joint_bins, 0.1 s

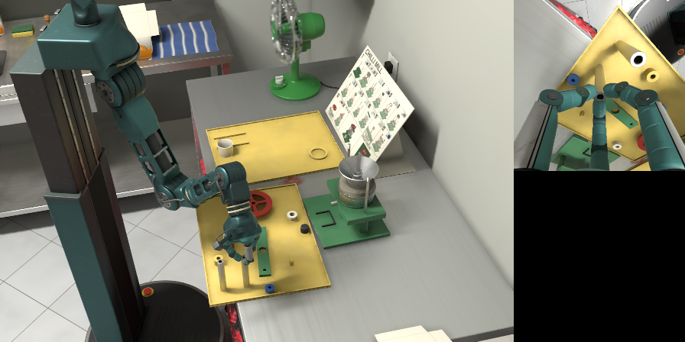R joints 27 17 117 -22 -98 -155, 419 -223 126, 0 0 -100, -46 89 0, 11, tips 0 -13 151, 13 7 152, -12 7 152. Torso joints 733. Base. Camera 651 -1309 1356, -13 75 -64, 99 13 -4

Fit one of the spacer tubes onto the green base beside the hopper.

127 134 130 128 120 124 0 128 128 128 128 128 128 128 128 128 128 128 128 128
